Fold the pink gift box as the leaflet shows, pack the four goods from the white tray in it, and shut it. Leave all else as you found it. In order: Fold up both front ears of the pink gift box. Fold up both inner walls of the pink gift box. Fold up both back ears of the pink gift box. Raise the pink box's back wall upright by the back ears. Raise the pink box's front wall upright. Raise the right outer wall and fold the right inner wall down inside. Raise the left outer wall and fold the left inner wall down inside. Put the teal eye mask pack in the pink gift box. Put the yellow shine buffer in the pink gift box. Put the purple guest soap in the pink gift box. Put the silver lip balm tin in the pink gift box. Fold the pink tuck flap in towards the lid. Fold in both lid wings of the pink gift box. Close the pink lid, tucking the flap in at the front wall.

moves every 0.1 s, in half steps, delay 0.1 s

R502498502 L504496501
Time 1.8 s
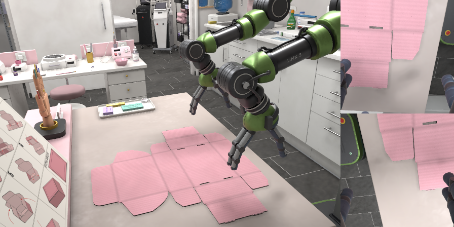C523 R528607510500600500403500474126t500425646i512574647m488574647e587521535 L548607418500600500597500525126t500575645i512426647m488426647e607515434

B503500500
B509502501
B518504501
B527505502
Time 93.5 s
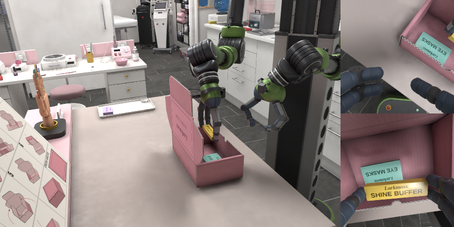C523 R522604453500600500475500597085t500447645i512549646m488549646e553562548 L556601446471590468427500568034t500526629i512474630m488475631e650568506

R517498466
hold
hold
hold
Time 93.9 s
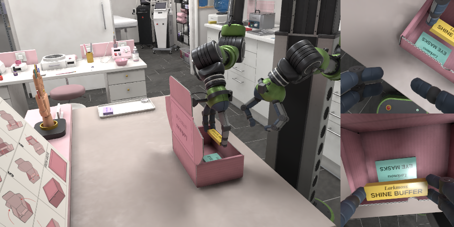C523 R524604449499600500471500596085t500447645i512549646m488549646e552560545 L556601446471590468427500568034t500526629i512474630m488475631e650568506

hold
hold
R498500502
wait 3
R501510504
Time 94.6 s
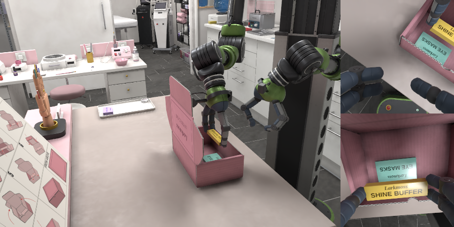C523 R524604449499600500471500596085t500447645i512549646m488549646e552560545 L556601446471590468427500568034t500526629i512474630m488475631e650568506

R501522504500498498500
R501540504
R498552502
R498560502
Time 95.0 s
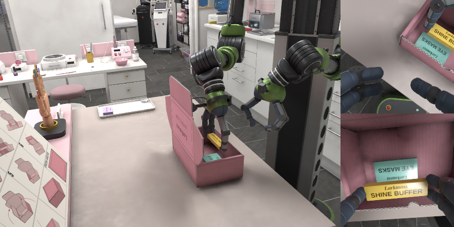C523 R524611449500600500470500596085t500447645i512549646m488549646e552561545 L556601446471590468427500568034t500526629i512474630m488475631e650568506

R500562502
R500556502
R502548502
R500536502
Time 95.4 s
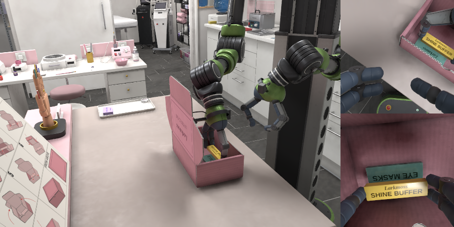C523 R524620449501600500470500596085t500447645i512549646m488549646e552561545 L556601446471590468427500568034t500526629i512474630m488475631e650568506

R500526502
hold
hold
hold
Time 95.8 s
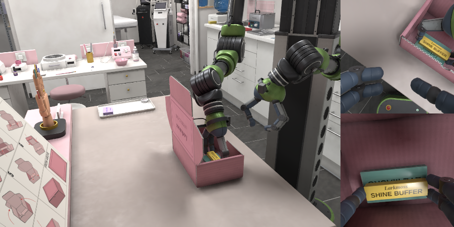C523 R524625449500600500470500596085t500447645i512549646m488549646e552560545 L556601446471590468427500568034t500526629i512474630m488475631e650568506

Rt500511500i500491500m500491500
Rt500504500i500497500m500497500
Rt500499500i500501500m500501500
Rt500498500i500502500m500502500
Rt500497500i500503500m500503500
Rt500496500i500504500m500504500
Ri500505500m500505500
Rt500499500
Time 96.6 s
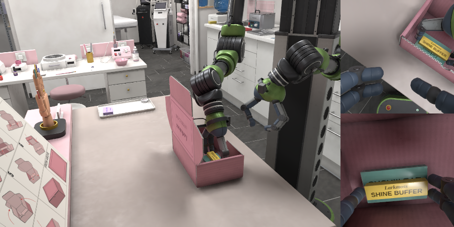C523 R524625449500600500470500596094t500443645i512553646m488553647e552561545 L556601446471590468427500568034t500526629i512474630m488475631e650568506

hold
hold
R502496502
R502480502
R500460502
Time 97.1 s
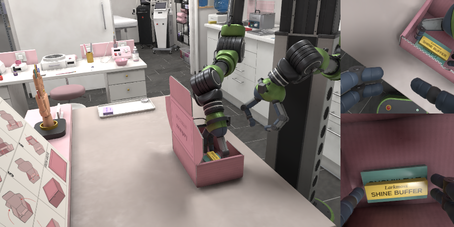C523 R524624449500600500470500596097t500442645i512556646m488556647e552561545 L556601446471590468427500568034t500526629i512474630m488475631e650568506

R500430502
R498410509500496500500
R489406541502480500500
R475418579502458500500
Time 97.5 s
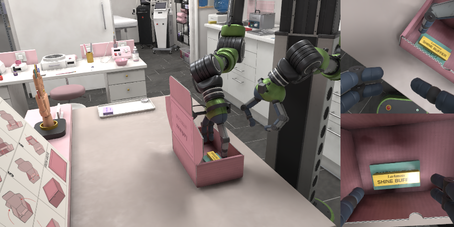C523 R523612450500600499469501595097t500442645i512556646m488556647e552561546 L556601446471590468427500568034t500526629i512474630m488475631e650568506

R461446619502436500500
R451474642500422500500
R450492654495422505500
R449500659486428511500
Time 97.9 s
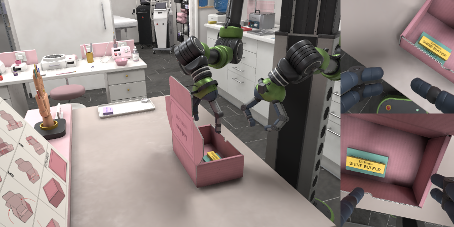C523 R515603474499600499431500573097t500442645i512556646m488556647e552564557 L556601446471590469427500568034t500526629i512474630m488475631e650568506

R449502661475442526500
R449502659467452538500
R440502644470458552500
R428504627479456564500
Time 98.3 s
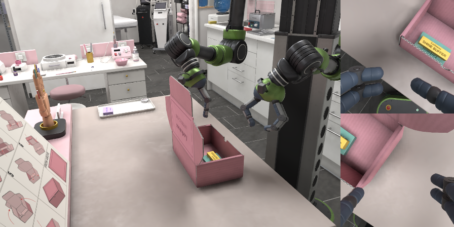C523 R505603501482596479412494547097t500442645i512556646m488556647e563568576 L556600446471590468427500568034t500526629i512474630m488475631e650568506

R418506602493452569500
R414506583507448568500
R418506565521446565500
R423504558528444561500
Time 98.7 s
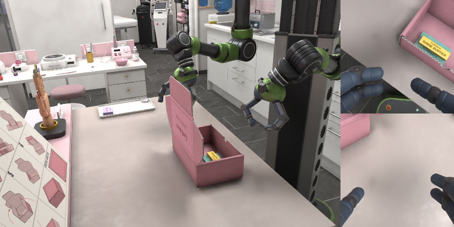C523 R489603516454583468411458519097t500442645i512556646m488556647e571568582 L556601446471590468427500568034t500526629i512474630m488475631e650568506

R430504554537440555500
R434504554541438548500
R435504549548438543500
R437504547551438536500
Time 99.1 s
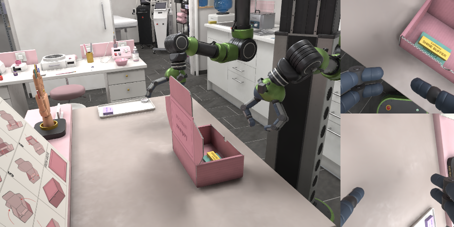C523 R477604525442574466430433476097t500442645i512556646m488556647e571568581 L556600446471590468427500568034t500526629i512474630m488475631e650568506

R435502547555438527500
R431500550558438520500
R426500553561438509500
R420500555562438501500
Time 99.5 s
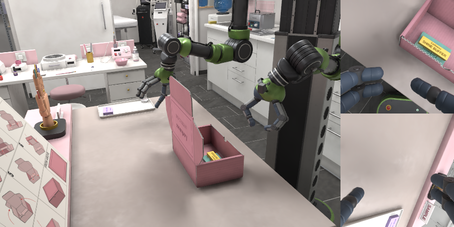C523 R464604534444577469457442431097t500442645i512556646m488556647e563568577 L556601446471590468427500568034t500526629i512474630m488475631e650568506

R411500559563440488500
R402500565560444476500
R387500574557450463500
R379500582551454452500
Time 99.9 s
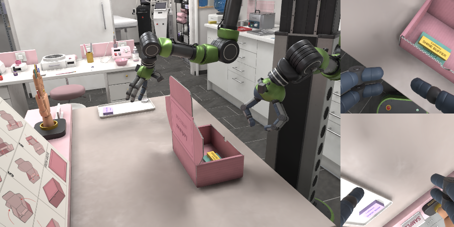C523 R447605545464592484482476405097t500442645i512556646m488556647e543565570 L556601446471590468427500568034t500526629i512474630m488475631e650568506

R373500585540458448500
R376498587530460448500
R387498582520458463500
R401496573512454479500
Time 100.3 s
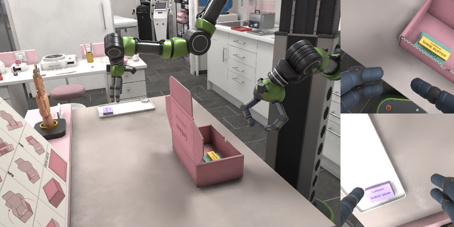C523 R426606561496600498505499400097t500442645i512556646m488556647e513550565 L556601446471590468427500568034t500526629i512474630m488475631e650568506

R423498558505456493500
R442498544502462500500
R467500526500476502500
R486500511
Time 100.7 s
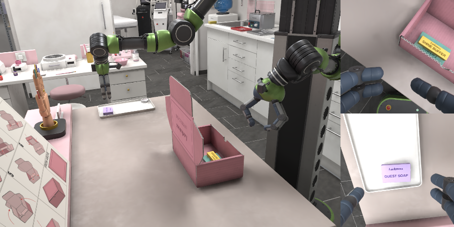C523 R414606570500600500528500404097t500442645i512556646m488556647e504543568 L556600447471590468427500568034t500526629i512474630m488475631e650568506

hold
hold
hold
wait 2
R504496499
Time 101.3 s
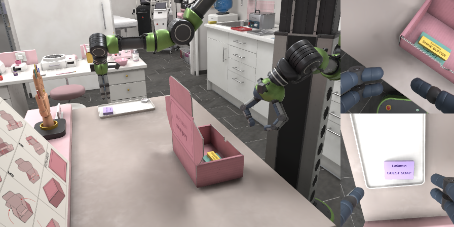C523 R413606570500600500529500404097t500442645i512556646m488556647e504543568 L556600446471590468427500568034t500526629i512474630m488475631e650568506

R505496497
hold
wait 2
R504508501500498500500t500503500i500497500m500497500
R505522503t500505500i500494500m500495500
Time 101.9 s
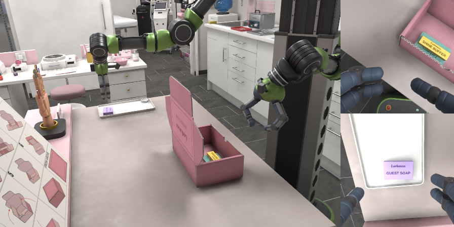C523 R414606570500600500529500404097t500442645i512556646m488556647e504543568 L556601446471590468427500568034t500526629i512474630m488475631e650568506

R505542503t500506500m500495500
R503554503t500506500i500495500m500495500
R503562503
R503562503498500500500t500510500i500492500m500492500
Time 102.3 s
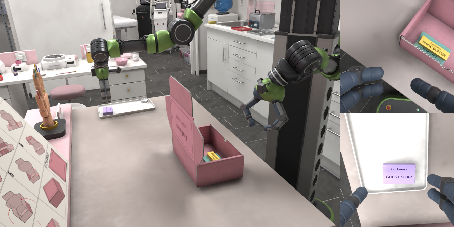C523 R414614570500600500530500405084t500449645i512550646m488551646e503542568 L556601446471590468427500568034t500526629i512474630m488475631e650568506

R505558503t500501500i500499500m500498500
R505548503
R504536501500500500500
R504526501
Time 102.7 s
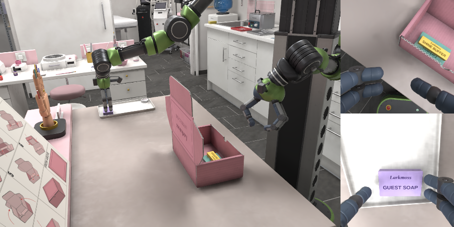C523 R414624570500600500530499405079t500452645i512547646m488547646e499538568 L556601446471590468427500568034t500526629i512474630m488475631e650568506

hold
hold
hold
hold
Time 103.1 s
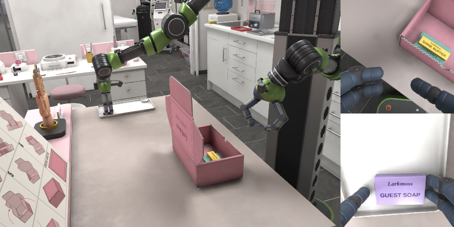C523 R414627571500600500530499405080t500451645i512548646m488548646e498537567 L556601446471590468427500568034t500526629i512474630m488475631e650568506

Rt500505500i500495500m500495500
Ri500494500
Rt500505500m500495500
Rt500505500i500495500m500495500
Rt500505500i500495500m500495500
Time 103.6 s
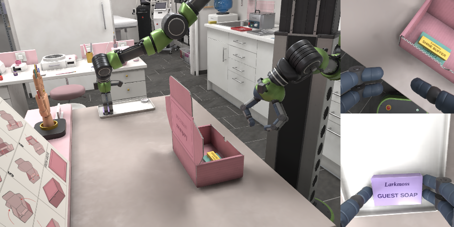C523 R414627570500600500530500405068t500457645i512543646m488542646e498537567 L556601446471590468427500568034t500526629i512474630m488475631e650568506

Rt500501500i500499500m500495500
Rt500503500i500498500m500498500
Rt500508500i500494500m500495500
Rt500514498i500490499m500491499
Rt500515498i500489499m500490499
Ri500488499m500488499
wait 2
R502480500
R504458499
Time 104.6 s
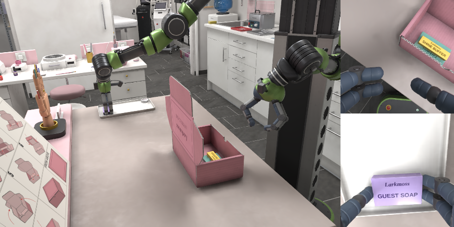C523 R414627570500600500530499405065t500459645i512542646m488541646e498537567 L556601446471590468427500568034t500526629i512474630m488475631e650568506

R509432496500496500500
R526418488500490500500
R560428464500476500500
R595448440500460500500
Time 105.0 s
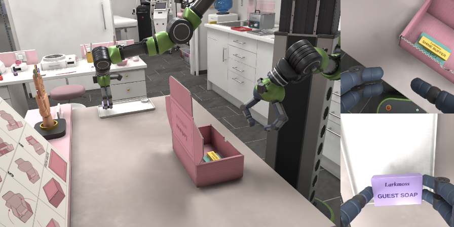C523 R416616569500600500533500406065t500459645i512542646m488540647e508547568 L556601446471590468427501568034t500526629i512474630m488475631e650568506

R622470424500448500500
R633480417500444500500
R637486416500442500500
R637488414500442498500
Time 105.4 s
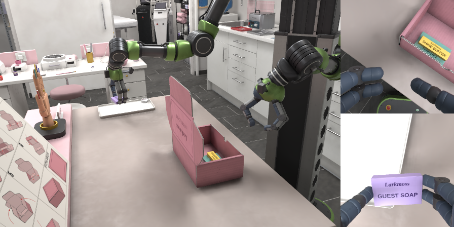C523 R436610556500600500560500420065t500459645i512542646m488540647e533561568 L556601446471590468427501568034t500526629i512474630m488475631e650568506

R635490415500440498500
R635490415500440498500
R635490415500440500500
R635490415500442500500
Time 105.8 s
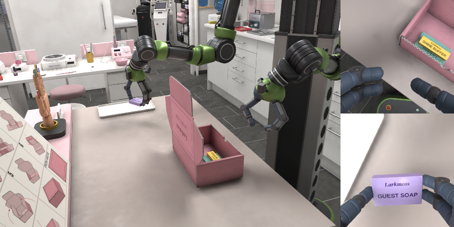C523 R460608541500600500585500447065t500459645i512542646m488540647e553567571 L556601446471590468427501568034t500526629i512474630m488475631e650568506

R635490415500442498500
R635490415500442498500
R635490415498440498500
R634490413498440498500
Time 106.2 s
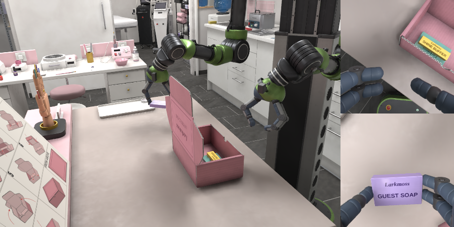C523 R484606525500600501598500480065t500459645i512542646m488540647e566568578 L556601446471590468427500568034t500526629i512474630m488475631e650568506

R632490411500440498500
R626490404500440498500
R598494388500438498500
R565496367498438498500
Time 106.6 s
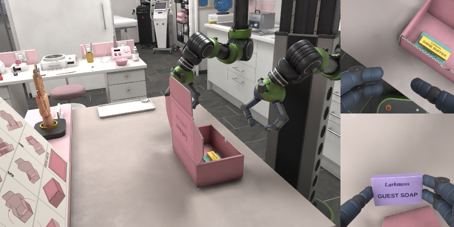C523 R504604512499600501599500512065t500459645i512542646m488540647e569568583 L556601446471590468427500568034t500526629i512474630m488475631e650568506

R530498350498438498500
R511500344500440498500
R501500354500446498500
R499500375498454498500
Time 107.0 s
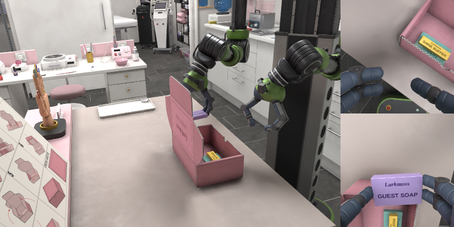C523 R512604484500600501586500552065t500459645i512542646m488540647e561567566 L556601446471590468427500568034t500526629i512474630m488475631e650568506

R499498404498464498500
R501498428498474498500
R501498457498484500500
hold
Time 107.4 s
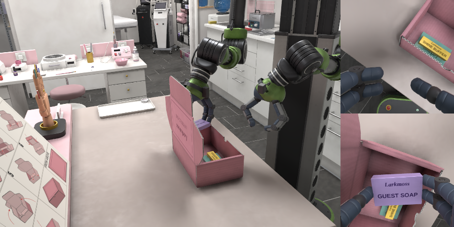C523 R511604467500600501573499568065t500459645i512542646m488540647e557565556 L556601446471590468427500568034t500526629i512474630m488475631e650568506

R499500496498498500500
R500498500
hold
hold
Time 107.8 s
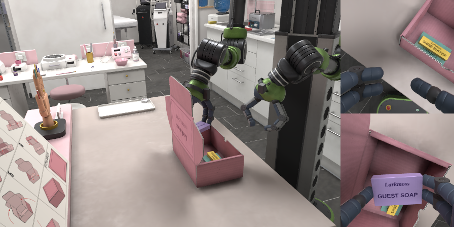C523 R511604465500600500572500570065t500459645i512542646m488540647e557564556 L556601446471590468427500568034t500526629i512474630m488475631e650568506

R500498502
hold
R499500504
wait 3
R500510502
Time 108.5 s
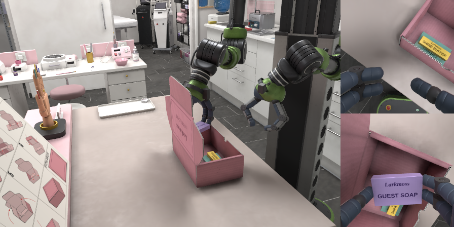C523 R511604466500600500572500570065t500459645i512542646m488540647e557565556 L556601446471590468427500568034t500526629i512474630m488475631e650568506

R500526502
R500546502
R500560502500502500500
R500568502
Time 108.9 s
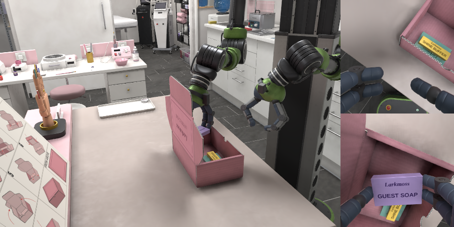C523 R511611465500600501572500570065t500459645i512542646m488540647e557565557 L556601446471590468427500568034t500526629i512474630m488475631e650568506

R500570502
R500564502498500500500
R500554502
R500540502
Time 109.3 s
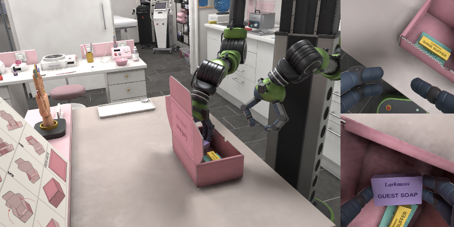C523 R511622465500600500572500569065t500459645i512542646m488540647e557565557 L556601446471590468427500568034t500526629i512474630m488475631e650568506

R500528502
R502516502
hold
hold
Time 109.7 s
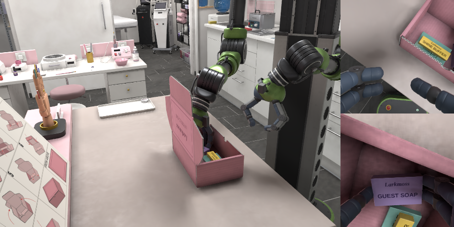C523 R511627465500600500572500569065t500459645i512542646m488540647e557565557 L556601446471590468427500568034t500526629i512474630m488475631e650568506

R500498502
hold
R500498502t500510499i500491499m500491499
Rt500503500i500497500m500497500
Rt500499500i500501500m500501500
Rt500498500i500502500m500502500
Rt500497500i500503500m500503500
Rt500496500i500504500m500504500
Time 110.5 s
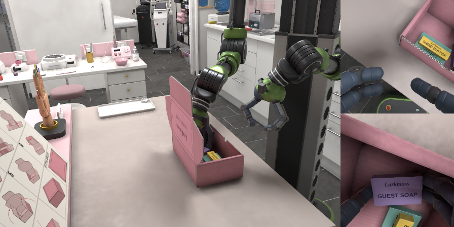C523 R511627465500600500572500569069t500457645i512543646m488542647e557565557 L556601446471590468427500568034t500526629i512474630m488475631e650568506

Rt500496500m500504500
Ri500502500
R500496502
R500480502
R500460502
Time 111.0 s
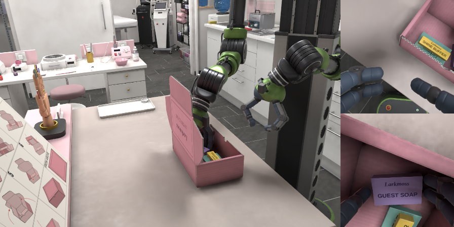C523 R511627465500600500572500569077t500453645i512546646m488546647e558565557 L556601446471590468427500568034t500526629i512474630m488475631e650568506

R500434502
R501412506
R502396526500506500500
R502394555500514500500
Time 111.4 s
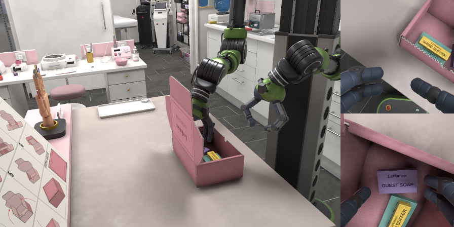C523 R511617466500600500572500569077t500452645i512546646m488546647e558565558 L556601446471590468427500568034t500526629i512474630m488475631e650568506

R503426596502524500500
R504462630502532500500
R505490651502538500500
R502498657500540500500
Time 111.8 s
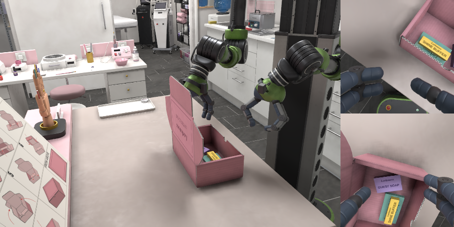C523 R511603483500600500582500557077t500452645i512546646m488546647e563568572 L556601446471590469427500568034t500526629i512474630m488475631e650568506

R487500654500540500500
R468502651502540500500
R443504642502540500500
R425506633502542500500
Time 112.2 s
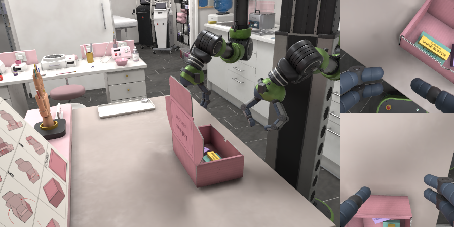C523 R508603510500600499593500536077t500452645i512546646m488546647e573567587 L556600446471590468427500568034t500526629i512474630m488475631e650568506

R414504628502540500500
R410504629502540502500
R410504629502540502500
R410504629502540502500
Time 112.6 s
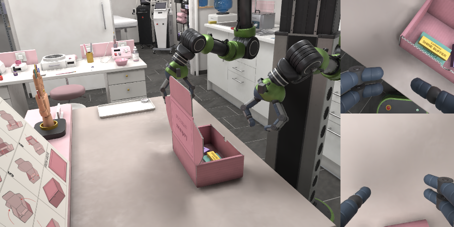C523 R495604530501600499599499514077t500452645i512546646m488546647e576567587 L556601446471590469427500568034t500526629i512474630m488475631e650568506

R407504627500540502500
R407504627500540502500
R407506627502540502500
R408504629502540502500
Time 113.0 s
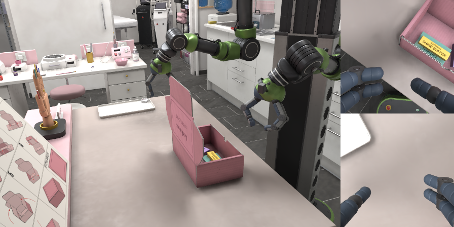C523 R477604555501600499599499487077t500452645i512546646m488546647e572568581 L556601446471590468427500568034t500526629i512474630m488475631e650568506

R408504629502540502500
R409504627502538502500
R417502615502536502500
R429502598502530502500
